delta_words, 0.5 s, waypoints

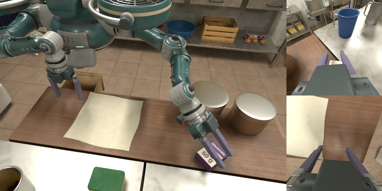R -279 532 528, 0 100 0, -99 0 15, 80. L 254 514 263, 58 59 -56, -70 0 -72, 40. Camera 1432, 2 70 71, 100 -3 0

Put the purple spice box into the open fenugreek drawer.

R right 0 L right 19 down 32 near 12 tipnear 2 tipright 2
